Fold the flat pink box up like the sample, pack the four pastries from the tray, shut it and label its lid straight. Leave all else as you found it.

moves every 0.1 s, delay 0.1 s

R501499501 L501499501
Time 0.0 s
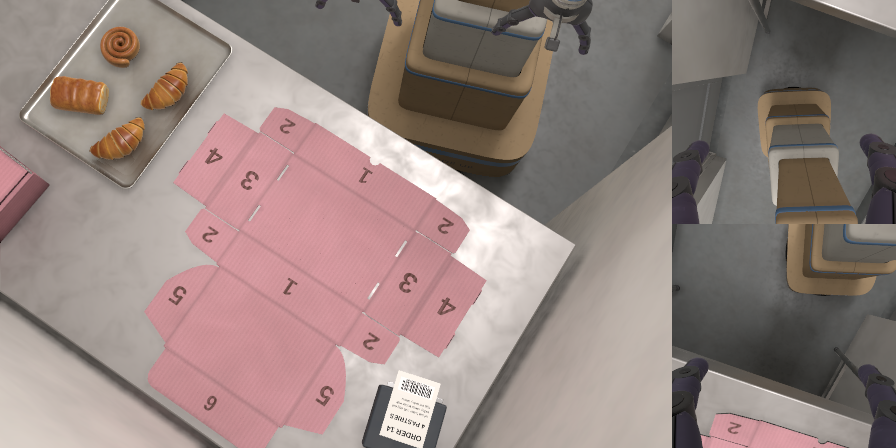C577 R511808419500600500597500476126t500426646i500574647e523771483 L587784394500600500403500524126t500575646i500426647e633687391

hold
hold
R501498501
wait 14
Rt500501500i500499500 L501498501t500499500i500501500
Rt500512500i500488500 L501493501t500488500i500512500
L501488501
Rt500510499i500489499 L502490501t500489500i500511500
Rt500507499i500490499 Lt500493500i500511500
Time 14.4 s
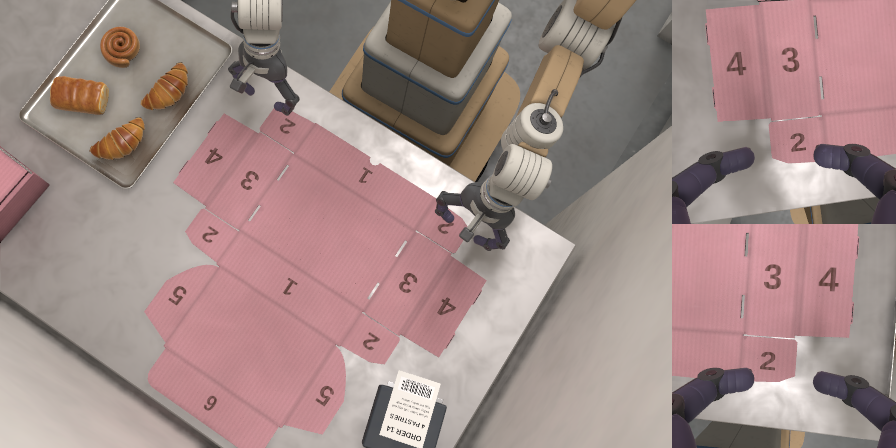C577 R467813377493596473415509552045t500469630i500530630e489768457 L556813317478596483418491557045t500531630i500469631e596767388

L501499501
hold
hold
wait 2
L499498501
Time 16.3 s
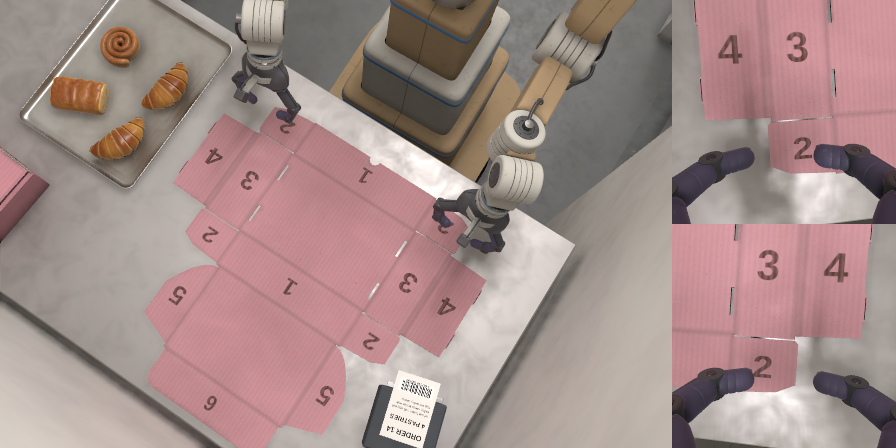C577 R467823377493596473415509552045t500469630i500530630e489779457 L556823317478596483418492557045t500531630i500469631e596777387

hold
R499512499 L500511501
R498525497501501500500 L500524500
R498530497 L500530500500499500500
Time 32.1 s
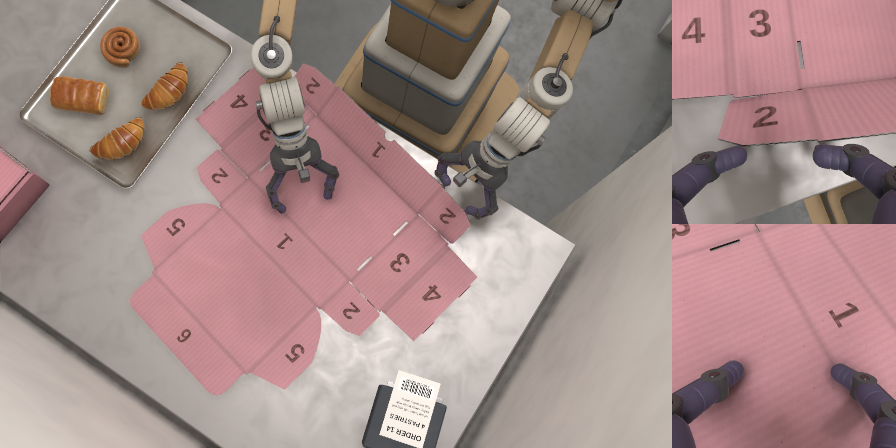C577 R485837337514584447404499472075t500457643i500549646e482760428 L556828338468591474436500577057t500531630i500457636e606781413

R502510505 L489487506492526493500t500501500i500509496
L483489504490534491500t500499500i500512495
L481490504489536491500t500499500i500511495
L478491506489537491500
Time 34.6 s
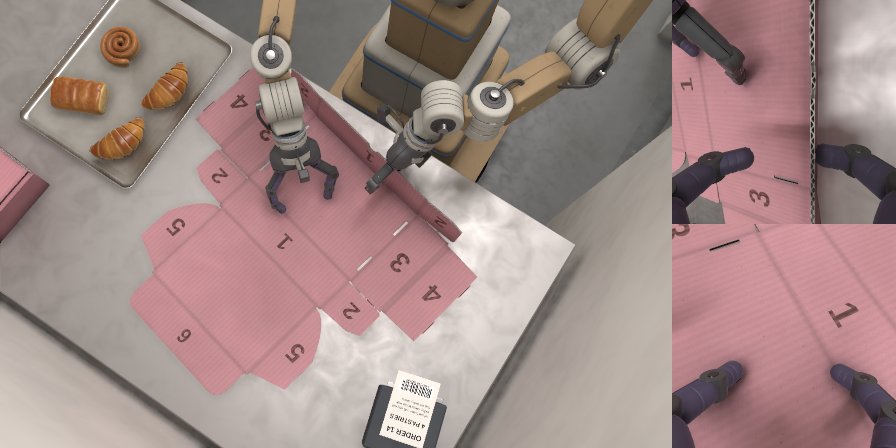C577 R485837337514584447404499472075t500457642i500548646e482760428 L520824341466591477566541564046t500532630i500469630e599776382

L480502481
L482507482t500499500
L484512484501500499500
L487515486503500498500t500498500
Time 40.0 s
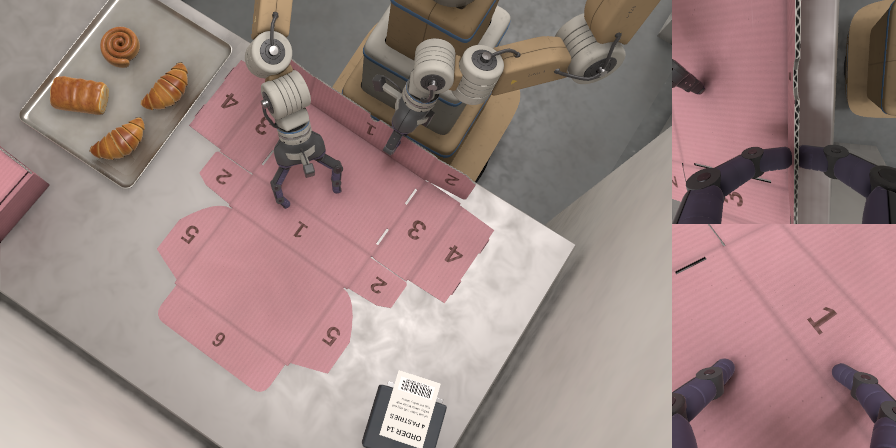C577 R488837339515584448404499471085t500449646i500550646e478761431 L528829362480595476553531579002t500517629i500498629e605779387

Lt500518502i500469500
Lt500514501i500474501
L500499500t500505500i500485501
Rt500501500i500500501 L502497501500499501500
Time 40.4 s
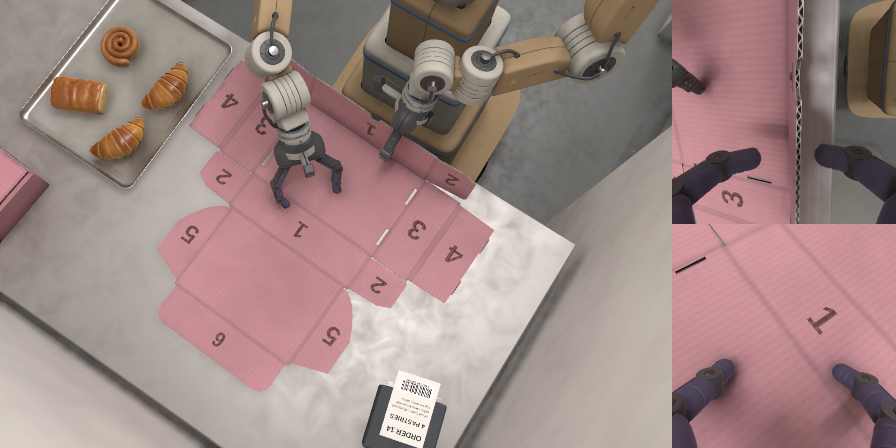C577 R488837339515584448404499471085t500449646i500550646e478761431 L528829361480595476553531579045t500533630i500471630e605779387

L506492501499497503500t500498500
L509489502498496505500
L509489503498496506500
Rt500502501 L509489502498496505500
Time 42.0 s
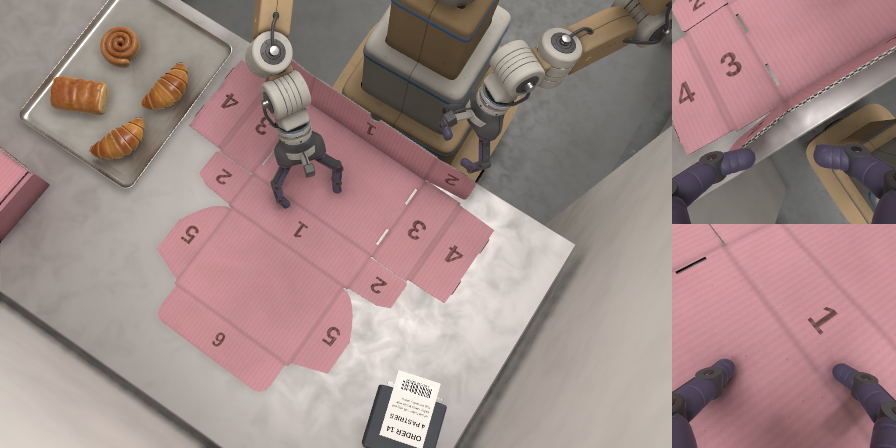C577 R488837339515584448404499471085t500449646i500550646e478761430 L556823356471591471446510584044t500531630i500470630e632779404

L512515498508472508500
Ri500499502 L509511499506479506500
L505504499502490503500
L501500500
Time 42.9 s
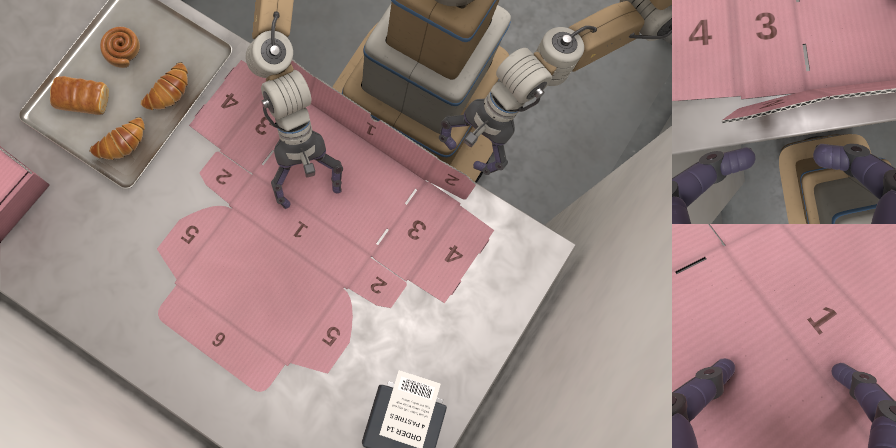C577 R488837339515584448404499471085t500449646i500550647e478761430 L560828355472591469423498564044t500531630i500470630e634779406

L492517484501501501500
L487519479500507499500
Rt500503500 L484511477498515495500
L483501479493527491500
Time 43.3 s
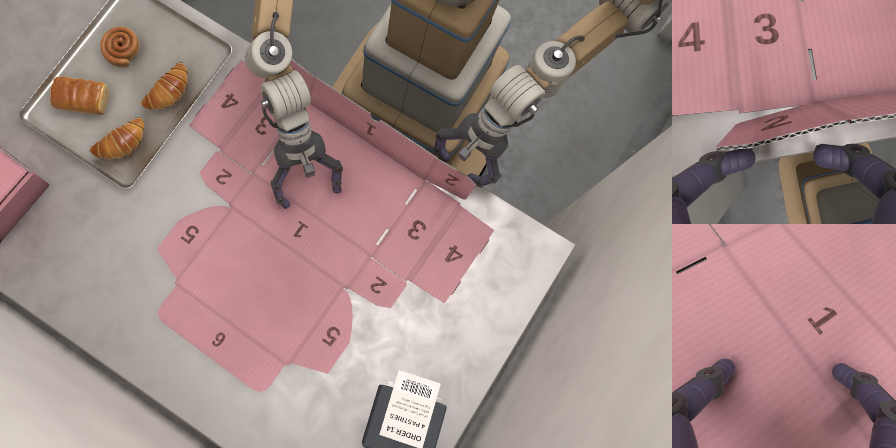C577 R488837339515584448404499471085t500449646i500550647e478761430 L556835348471591472428499569044t500531630i500470630e622781407

L484496485489539488500
Rt500504500 L484494492486545486500
L483493497485548486500
L482495502486548486500
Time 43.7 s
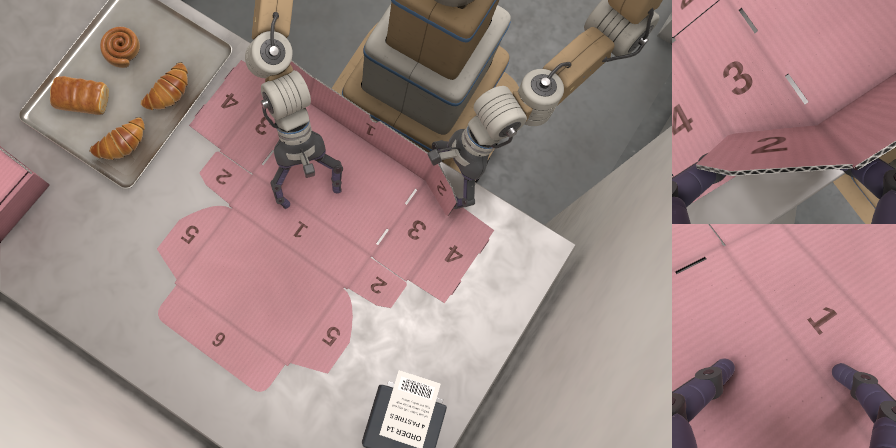C577 R488837339515584449404499471085t500449646i500550646e478761430 L549833342472592472478523595045t500531630i500470630e620781395

L481496505486548486500i500500501
Rt500504501 L482497508486547486500
Ri500498501 L482497511486547486500e493492469
Rt500504501 L481498513486547486500
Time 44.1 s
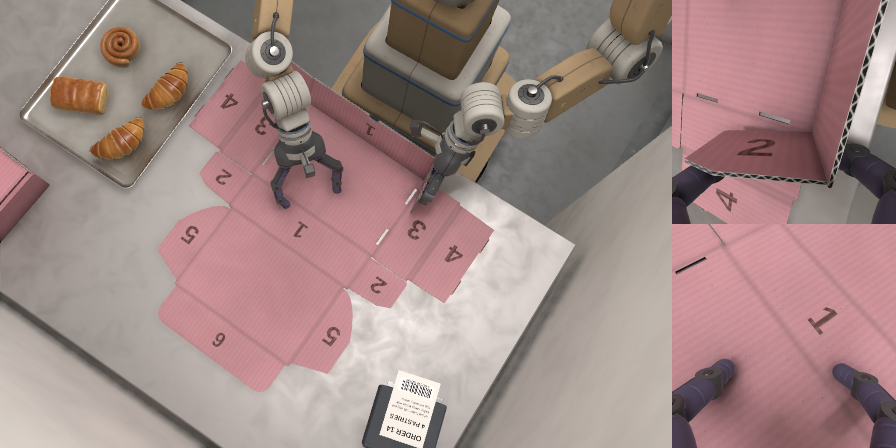C577 R488837339515584449404499471085t500450646i500551647e478761430 L542832344473592472550539577046t500531630i500469631e618778381

L482499515486547486500
L484500517487546487500i500501499
Rt500501500i500495500 L488501517488543488500t500497500i500504498
Rt500500501 L493501511493528492500i500503499
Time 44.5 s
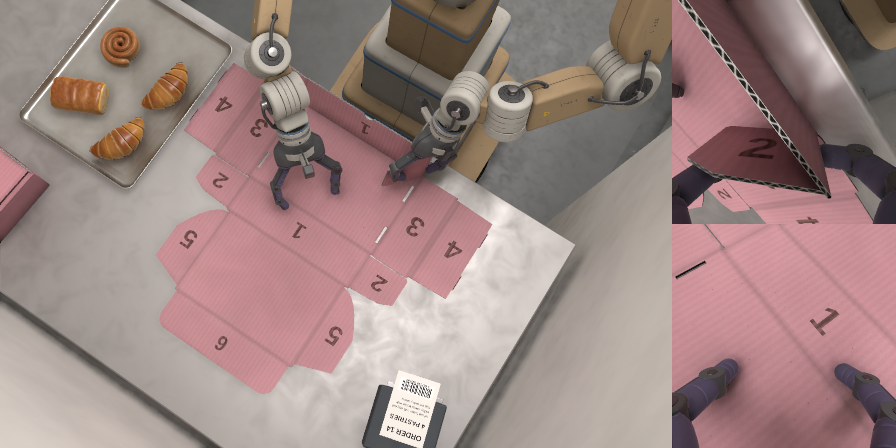C577 R488837339516584449405500470083t500453646i500553647e478761430 L536833350473592471595531509046t500533630i500470631e615773371

Rt500499500i500494500 L497500504499506499500t500498501i500499501
Rt500498501 L503496496506483506500t500500501i500495503
Ri500493501 L512492489511464512500t500501502
Rt500497501 L522490485515453515500t500502502i500495502
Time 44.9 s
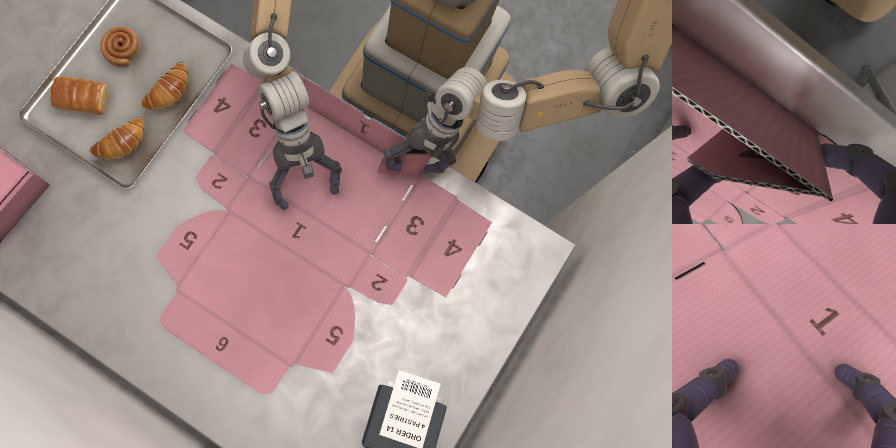C577 R487837339516584449405500470083t500452646i500552646e478761430 L536832349472592472593533518047t500533631i500469632e616775374

Rt500497500i500493501 L528489483515450515500
Rt500497500 L525493487511462511500
L513496494505482505500i500500501
Rt500496500i500493501 Li500501500
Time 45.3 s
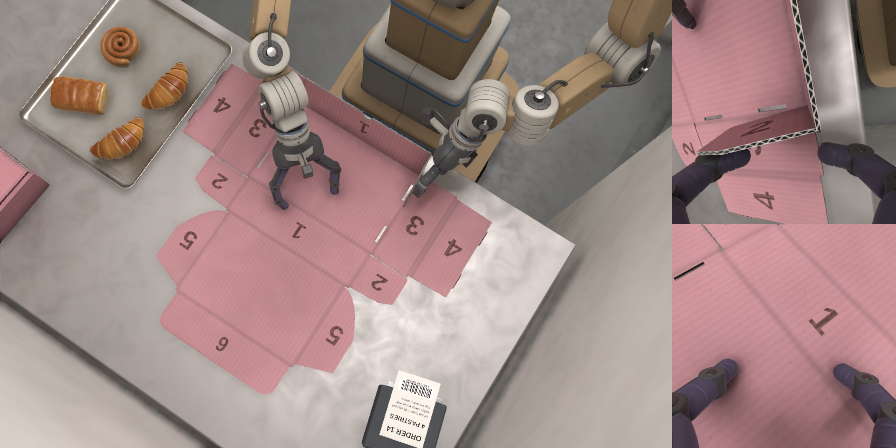C577 R487837339516584448404500470083t500452646i500551647e478761430 L546829343472592473559539571053t500535633i500465633e619779388

Li500501500
Rt500497500 Lt500499499i500501498
R500498507502501500500t500508495i500487493 L502500493501491503500t500497499i500504499
R496485511502503500500t500511492i500488493e490508513 L503502480505477508500t500490497i500514496e501498494
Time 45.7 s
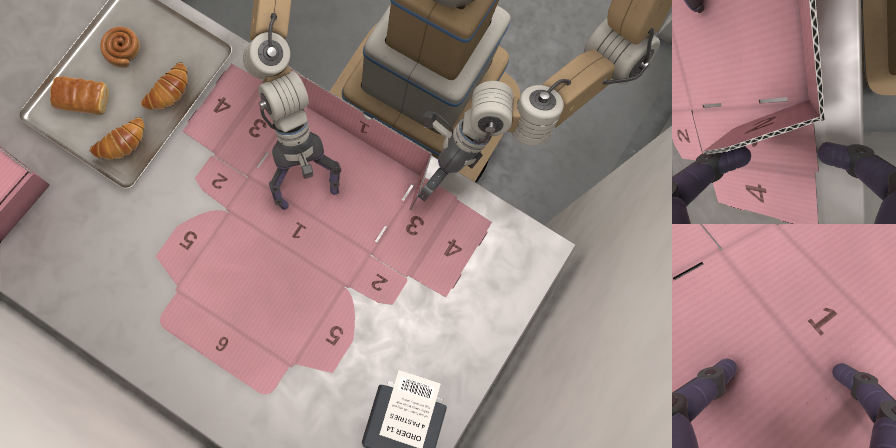C577 R487837339515584449404500471083t500451646i500550647e477762431 L546829342472592473556539573051t500534633i500467633e619779387

R487477512501507500500t500510492i500487487 L503503471508467511500t500497499i500506498e496499496
R480481512501510501500t500509491i500493491 L501502469509464513500t500491497i500516492e490500498
R474490510501513501500t500503495i500496493 L497502468509465514500t500503500i500494500e486499496
R470496508500517501500i500497496 L491502463510465515500t500503499
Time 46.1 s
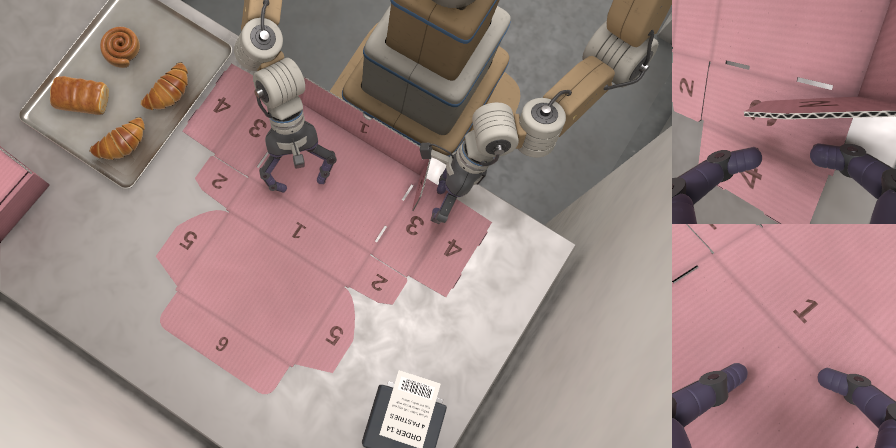C577 R481830343509586449402499481052t500465635i500533634e473766438 L547831330471591470510534594030t500526630i500480628e616779386

R467501507499519501500 L487502461509466516500t500505500i500490503
R466502508499519502500t500501498 L485503461509466517500
R467502509499518501500t500503496i500499499 L482504463508467519500
R468502509498517499500t500504496 L477506464508469522500
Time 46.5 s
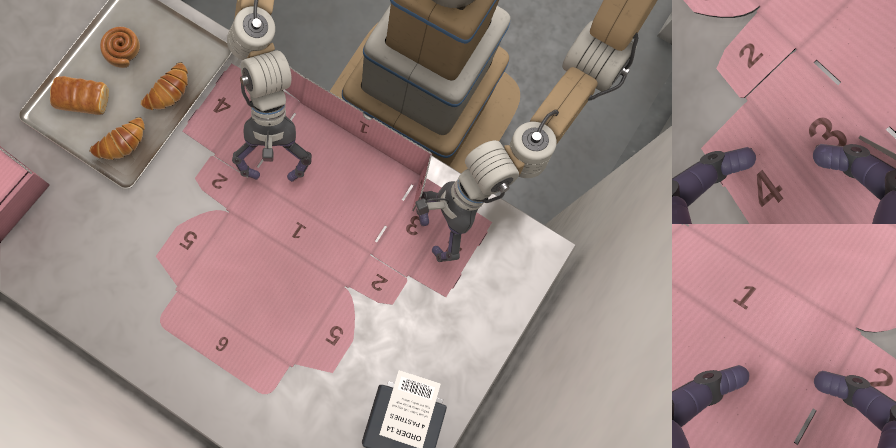C577 R466831346494585448400498508050t500465633i500531631e471768443 L541833313465588468457515589044t500531630i500470630e604777382

R468504511496515498500t500504500i500493498 L475510466506472522500
R467504512494514497500t500510500i500484494 L473515466505474520500
R468503512493513496500t500500501i500498500e491503514 L480512476503482513500
R468503512492513495500t500498499i500506502e491502513 L491504491501492506500
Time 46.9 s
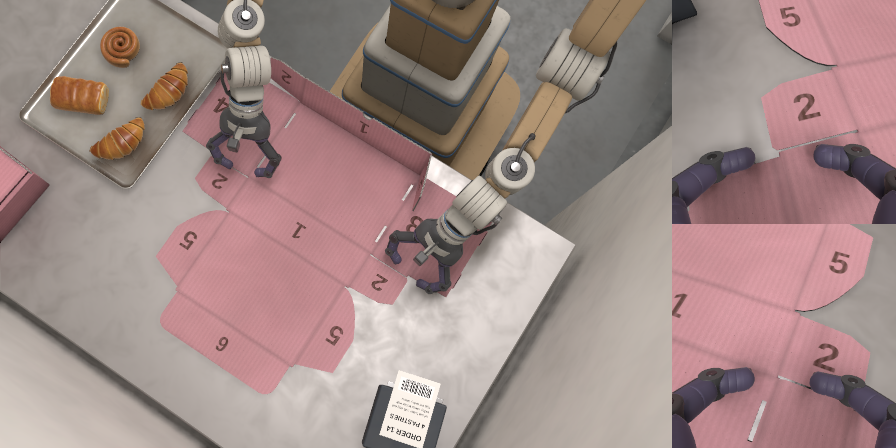C577 R452833350486583445405503530032t500473631i500521628e468770449 L530838298454579460425490565044t500531630i500470630e593772375

R470508512493512495500t500496499
R475515509494509496500
R483513505496505498500
R493505502498502500500
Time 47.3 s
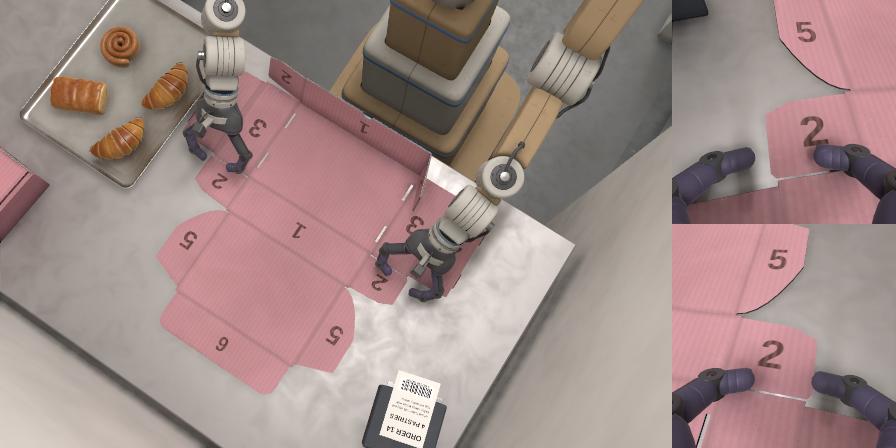C577 R440838354483578440411513543044t500469630i500530631e467770451 L529839296453578458423487562044t500531630i500470630e592771375

hold
hold
hold
R501499501
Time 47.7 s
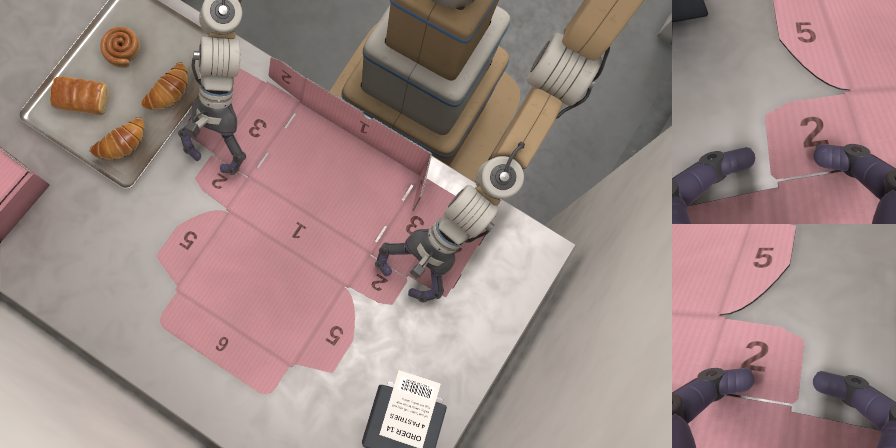C577 R439839354482578440411513544045t500469630i500530631e467770452 L529839296453578458423487562044t500531630i500470630e592771375

hold
L501498502
hold
hold
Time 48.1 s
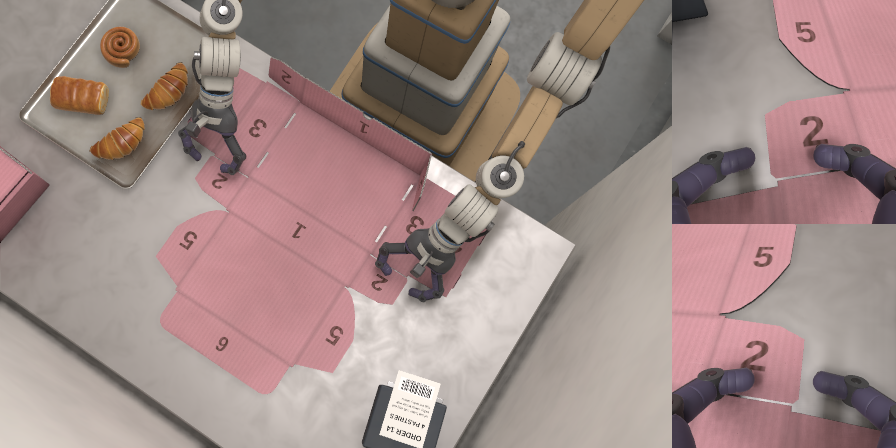C577 R439839354482578440411513544045t500469630i500530631e467770451 L529839296453578458423487562044t500531630i500470630e592772375

L501498501
Le503498494
hold
Le507498491
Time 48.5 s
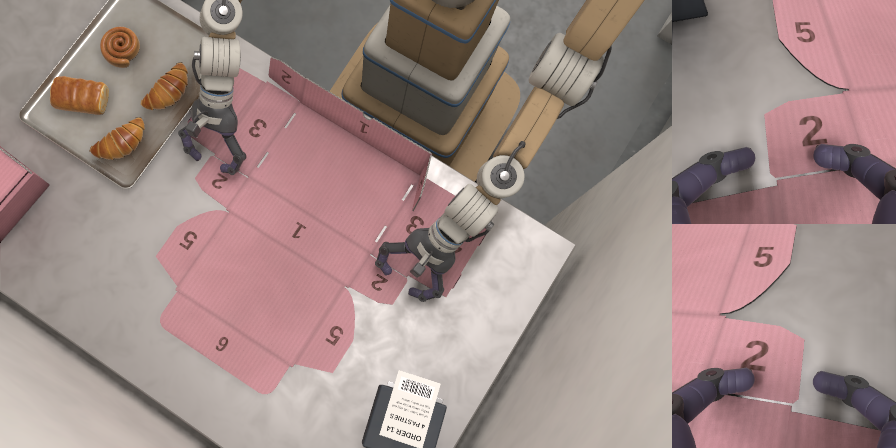C577 R439839354482578440411513544045t500469630i500530631e467770451 L529839296454578458423487562044t500531630i500470630e593772374

R503500499 L498500503
R506503497 L496504504500500501500
R509503496 L492503506
R510501495 L491500507
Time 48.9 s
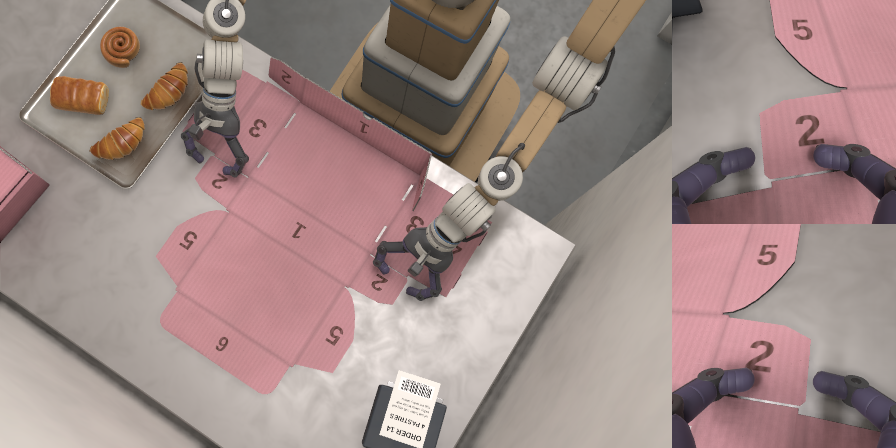C577 R440840353482578440411513544045t500469630i500530630e468770450 L527840298453578458423487562044t500531630i500470630e593771373

R510499495
R509499496500500499500 L501499501
R509497496 L505497499
R509493497i500495500 L507493497i500503500
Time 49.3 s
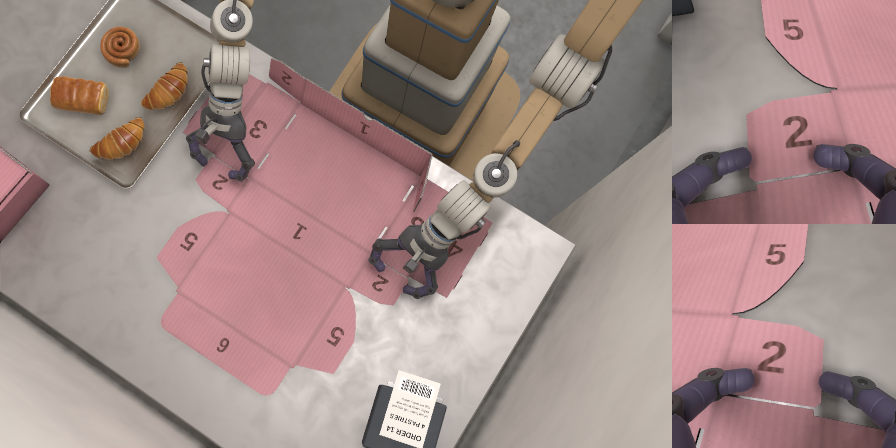C577 R443840351482578440411514544050t500469630i500535631e470770448 L526840298453578458423487562048t500531630i500467631e593771374

R508487497499500500500i500493499 L504486499500500501500
R507481498i500493499 L500481502i500504499
R507478498499500501500i500492499 L496478505499500501500i500505499
R509477496498500501500i500492498 L492477507i500507498
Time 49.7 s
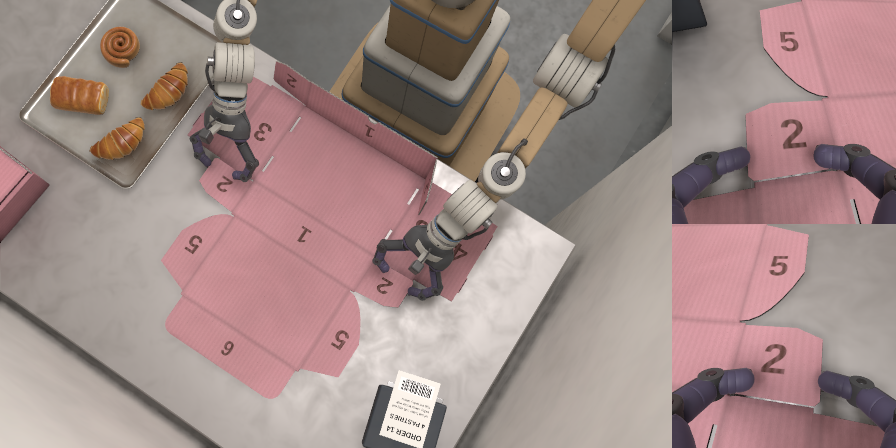C577 R445833349481577439411513544049t500469630i500534632e470771450 L527833298453577458423486562049t500531630i500466632e595773376

R513477494i500491498e500499498 L489477509
R515478492 L486479510499501501500i500509498
R517481490499499500500i500490497 L485482511e496500503
R517485490i500490497 L485486511499500501500i500509498e496500502
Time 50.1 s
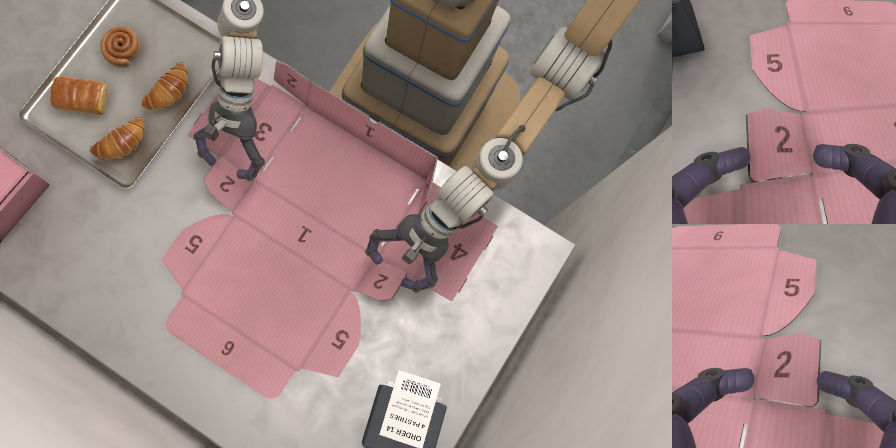C577 R450824346480576438411513544045t500469630i500531630e471771450 L522824301452576457423487562046t500531630i500468631e594773378

R513490494499500500500 L489491509i500508498
R507495498 L494495506
R493501507i500497500 L509500497501500500500
R478504516501500499500i500499501 L524504487502500500500i500502500
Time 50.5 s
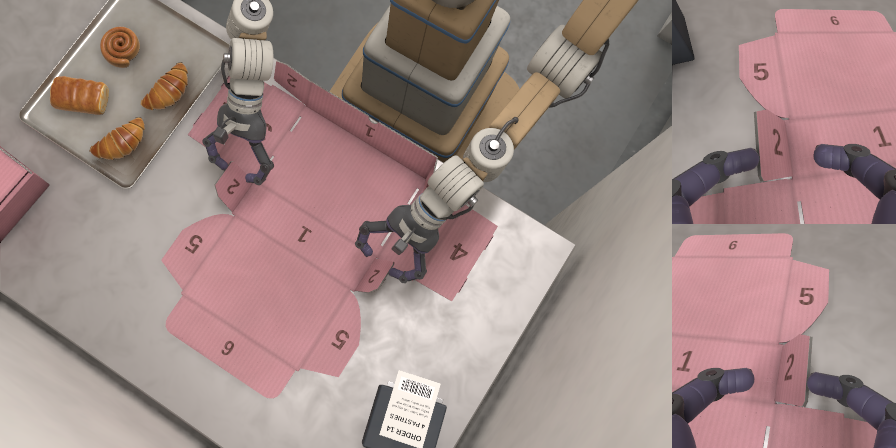C577 R452822345480576438411513544040t500469630i500525629e471771450 L521822302452576456423487562040t500531630i500474629e594774379

R472514520i500501501 L530515483i500500501
R475526517i500504501 L526526484i500497501
R485534510i500505501 L516534491i500495501
R496534503500500500500i500505501 L505535498500500499500
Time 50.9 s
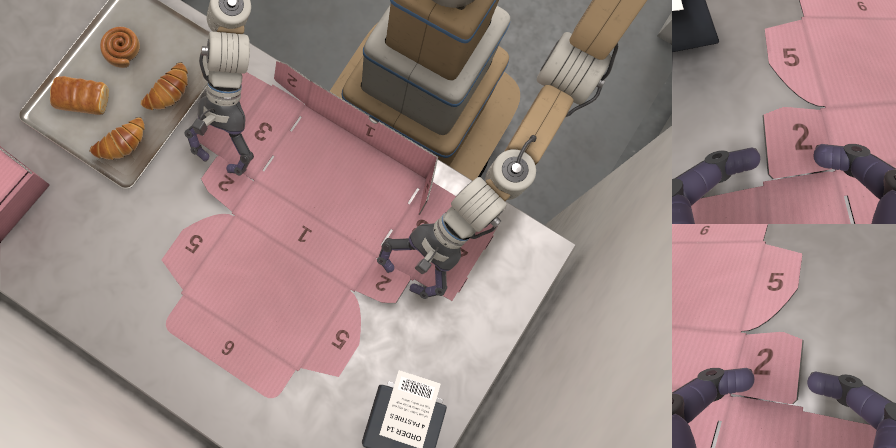C577 R442833352481576438411514544042t500469630i500527630e469772452 L530833295452577458423486562042t500531630i500473630e597773375

R507523497501500500500 L495523505i500497501
R514509494 L488508510501500499500
R516495492500499499500 L485495511501501500500
R516487493498498498500e500499497 L487487511500502502500
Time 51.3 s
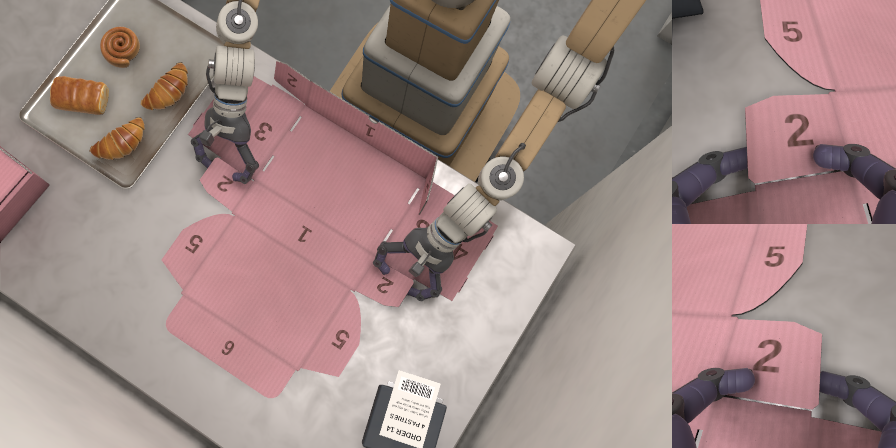C577 R446839349482577439411514544046t500469630i500531631e472771448 L526839298452577459423486562045t500531630i500469631e593771374

R516479492497498499500 L487479512500502503500
R516473491498499500500 L485473512499501503500
R521473488498500501500 L480473514498500502500e496502508
R528476484497500502500 L473476518497500502500
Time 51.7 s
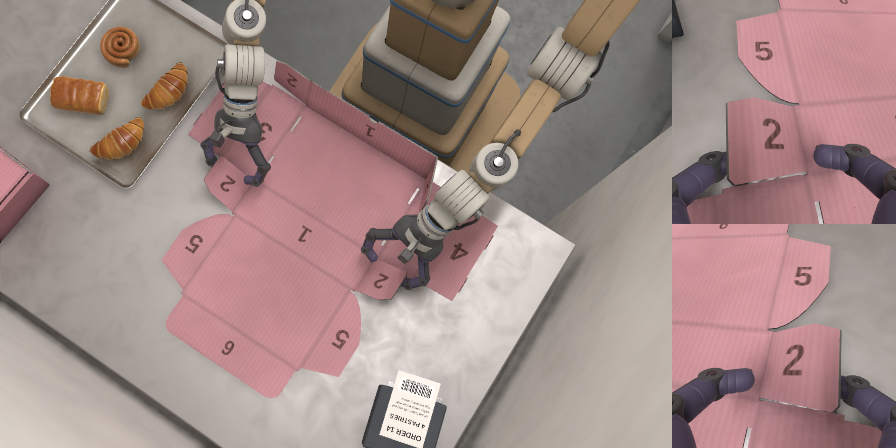C577 R454829344484575436411516542046t500469630i500531631e473772448 L519829303449575458425484564045t500531630i500469631e592773379

R531487482i500499500 L471488520
R532498481498500501500 L470498521498500501500
R528507484 L473507517
R524512489i500498500 L476512513e486491493
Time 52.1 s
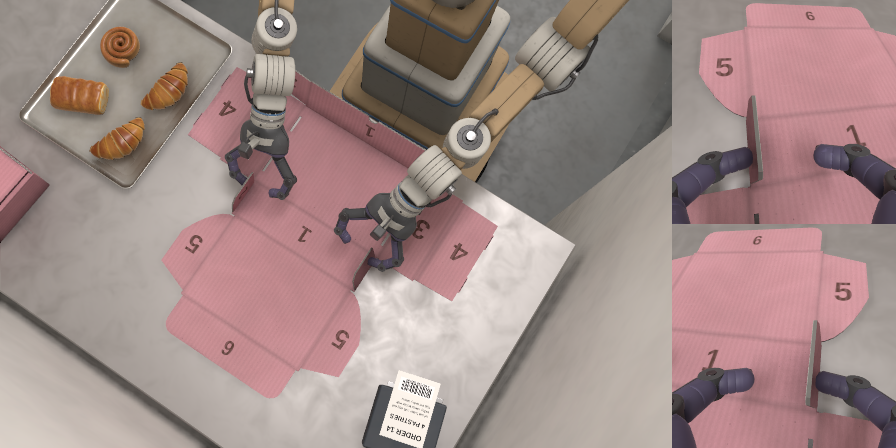C577 R466828336482573434410516541046t500469630i500531631e480770442 L506828311447573456425484564046t500531630i500469631e586772382

R519515495499498499500 L483515509501502501500i500501499e489490487
R515516499498497497500 L489516505502503503500e491490487
R510516502497496496500 L494516503502504505500i500501500
R504515504498496497500 L498514501502504504500
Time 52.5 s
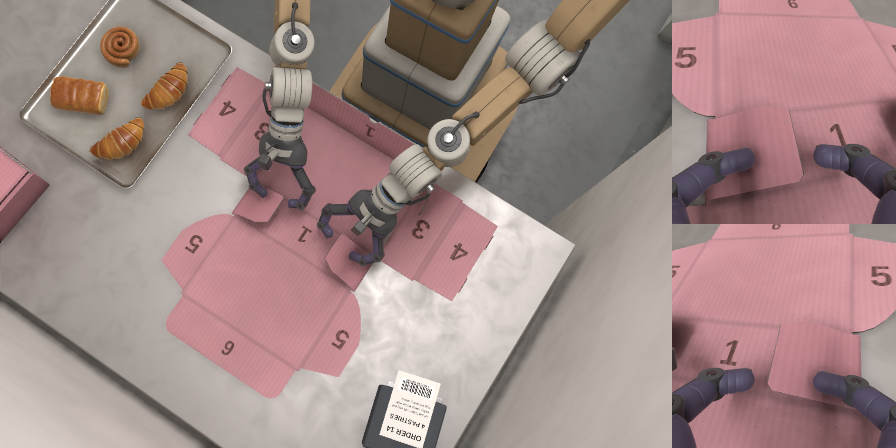C577 R473835335487572431409520537045t500469630i500530631e483769439 L500835313443572460428481567044t500531630i500470630e583769378

R501508503499498498500 L501508501
R500500502500500500500 L501500501500500500500
R500490503501503502500 L503490501499497498500i500499501
R499479505503505505500t500499500i500502500e499503505 L506479502497495495500
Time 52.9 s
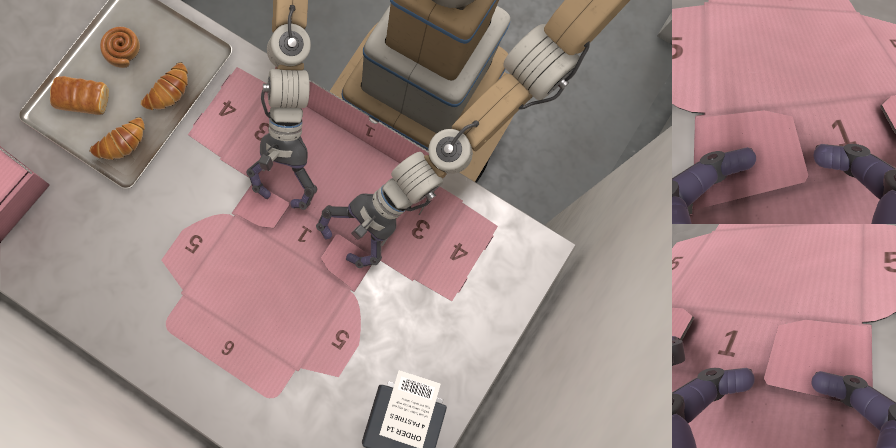C577 R473836335488572431409520537044t500469630i500529630e483770440 L500836313443572460428480567044t500531630i500470630e583768377

R498470513508503504500t500495506i500510509 L511473501496493493500i500499501e509509511
R498467523513498501500i500507507 L517473499495492492500t500496500i500502500e509507506
R504473524513491501500t500494508i500513514 L521480494496492492500t500487500i500512500e507503501
R514483519511484503500t500486511i500514510 L523490490499494493500e505500495
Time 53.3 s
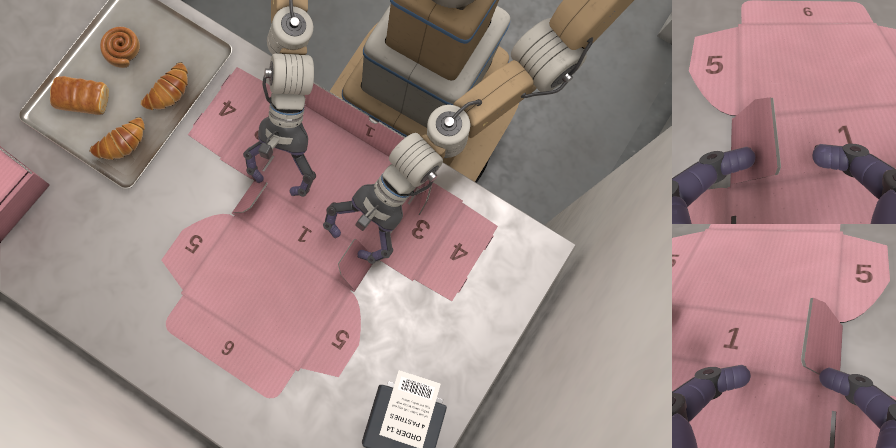C577 R473824343486580442408511537059t500464637i500539640e480772445 L507826311456575450420492560037t500526630i500473631e587772381

R527496513508479505500i500511507 L524497487501495493500t500501500i500501499
R537504508505475506500 L525498486501495493500t500497498i500508496
R541510504503474505500 L514498493500496495500t500505500i500501500
R541514501502474503500 L500498502t500498500i500504501
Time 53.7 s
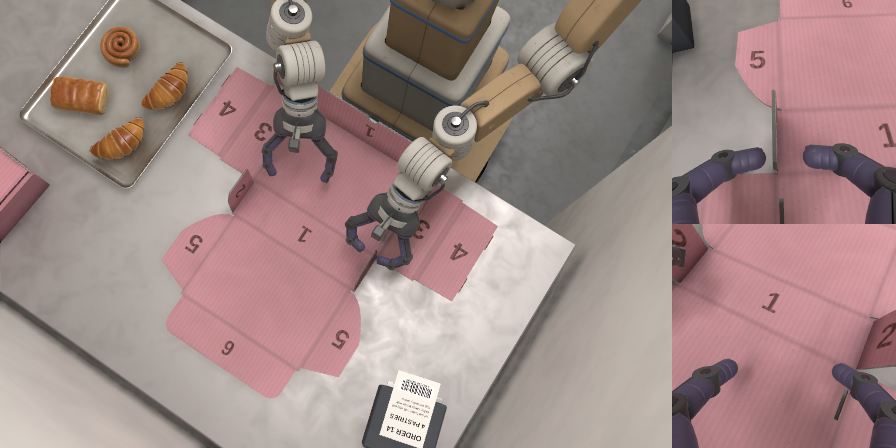C577 R487826347498585447400501504083t500451646i500550647e482773446 L516826306466579449416499554023t500521629i500481629e589772379

R541517500501474501500t500498500 L494498506500500499500t500497501i500502502
R539517499500476499500 Lt500496499i500505498
R528515499500484499500 L499499502t500490495i500515492
R512513500500493499500 L500499501t500484491i500523485
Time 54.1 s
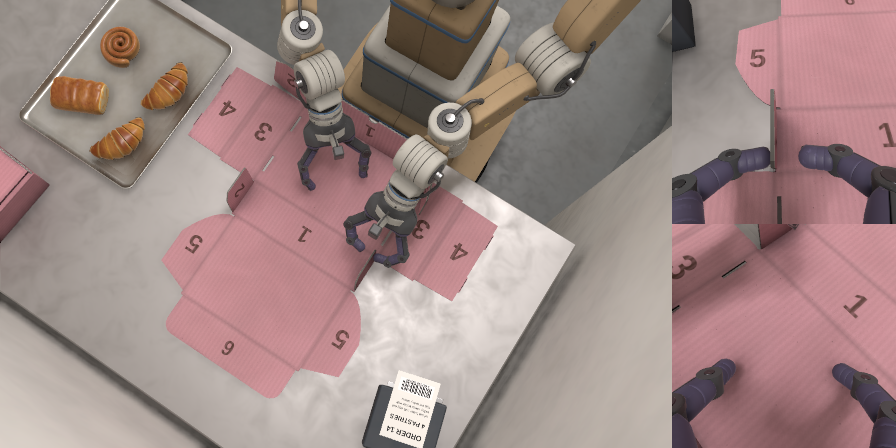C577 R503834346515585450404500472084t500449646i500550647e485771441 L514826308467579449416500554014t500517628i500486628e587771379

R502511501 Lt500487494i500518490
R500511502 Lt500506505i500489507
R500507502 Lt500508506i500486508
R500506503500500500500 Lt500509506i500484508
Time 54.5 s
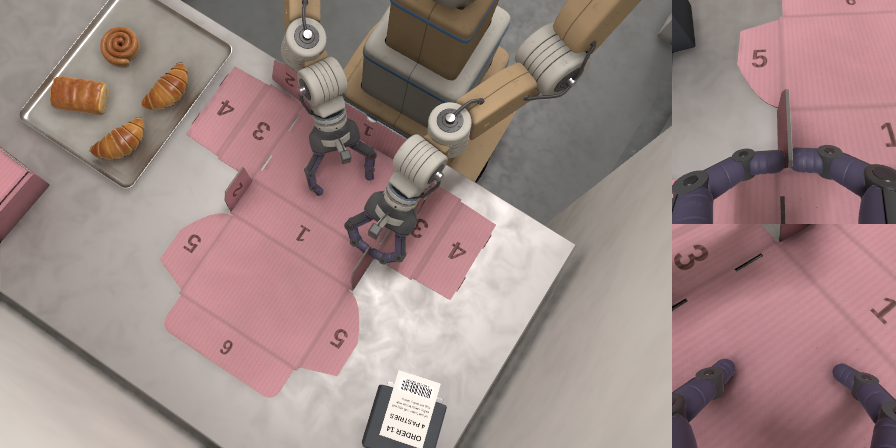C577 R504837346516584449405500470085t500450646i500551646e485770440 L514826308467579449416500554011t500515629i500488629e587771379

Ri500499501 Lt500503501i500494502
Li500500499
Lt500499499
Ri500499501 Li500502499
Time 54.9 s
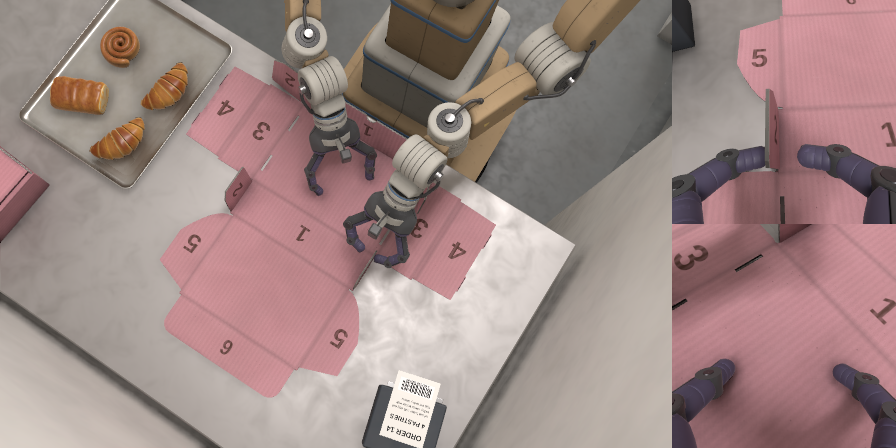C577 R504837346516584448405500470085t500449646i500551646e485770440 L514826308467579449416500554020t500518630i500482631e587771378

Rt500500501 Lt500499500
L501498500t500495500i500505500
L505499498i500505500
Ri500498502 L507499496t500496500i500505500
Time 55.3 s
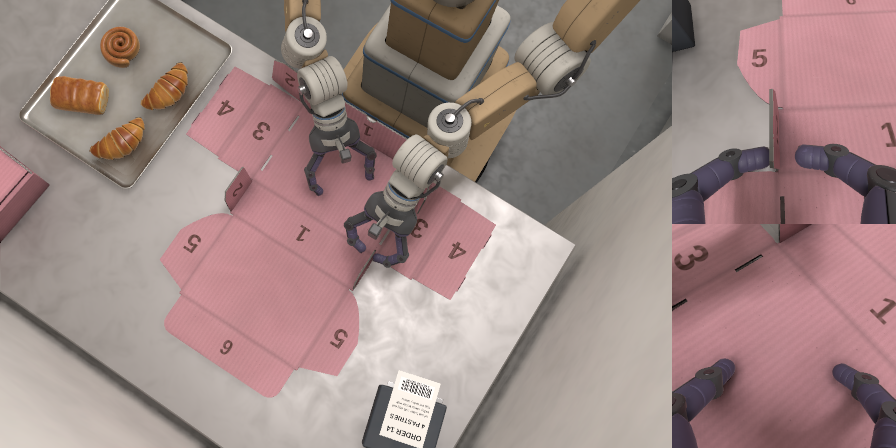C577 R503837346516584448405500470085t500449646i500550646e485770440 L515826307467579449416500554013t500514630i500485631e588771378

Rt500501500 L505499497t500497500i500505500
Lt500497500i500505500
R500506502 L501499500499500500500t500497500i500505500
Lt500496500i500505500
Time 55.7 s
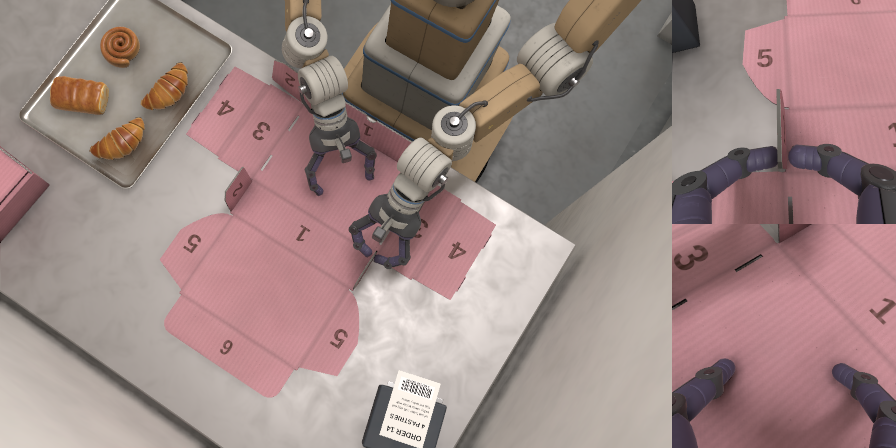C577 R504837346515584448404499470085t500449646i500550647e485770440 L516826306467579448416500554004t500511630i500491631e588771378

Lt500496500i500505500
Lt500498500i500501500
Lt500496497i500508495
Ri500499501 L500499500t500490492i500517487
Rt500502501 Lt500485487i500525479
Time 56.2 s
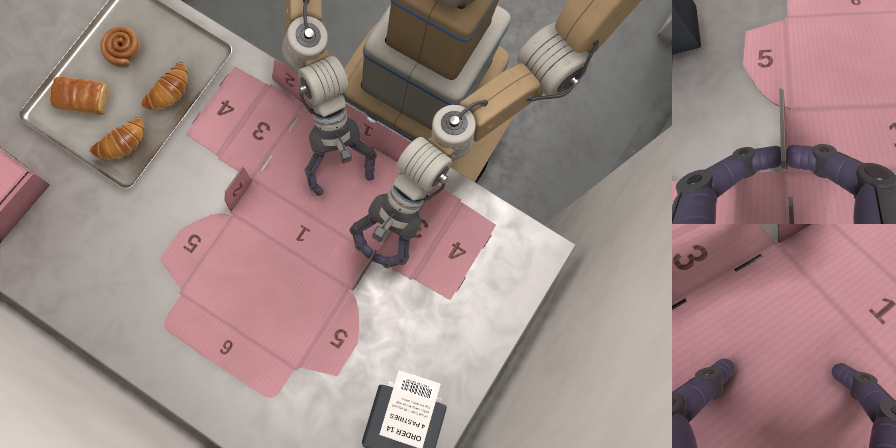C577 R503837346515584448404499470085t500449646i500550647e485770440 L516826306467579448416500554000t500508630i500493630e588771378

Lt500485488
Lt500484488i500526480
Rt500502500
Li500526479
L501498502501500500500t500484487
L503498505502500499500
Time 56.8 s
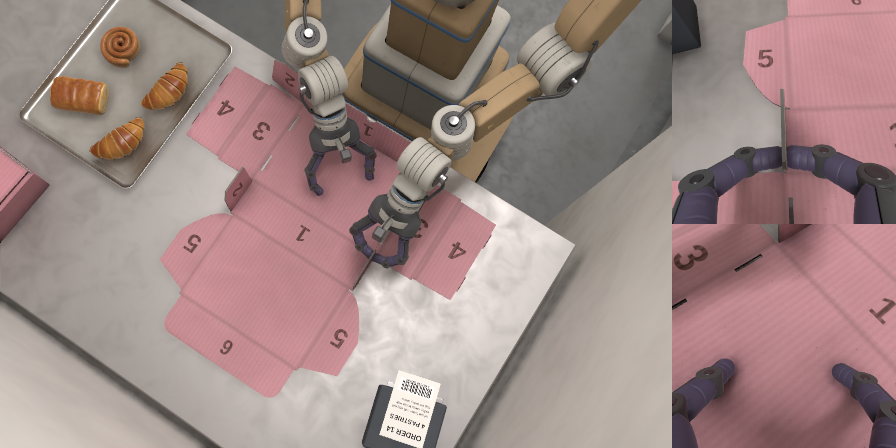C577 R504837346515584448404499470085t500449646i500550647e485770440 L516826306467579448416500554000t500508630i500494630e588771378

L506499511503500498500
Ri500499500 L510500516505500497500
Rt500503500 L512504519506500496500
L513507521507500496500
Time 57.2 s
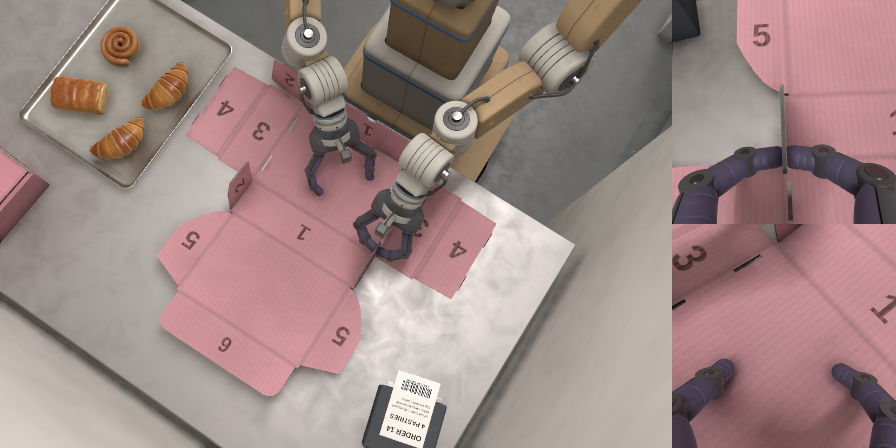C577 R504837346516584449405499470084t500449646i500549646e485770440 L519826311470583452415500553000t500508630i500494631e590773380

L514512522508500495500
L514517522509501494500
Ri500500501 L513521520509501494500
L511522517508500495500
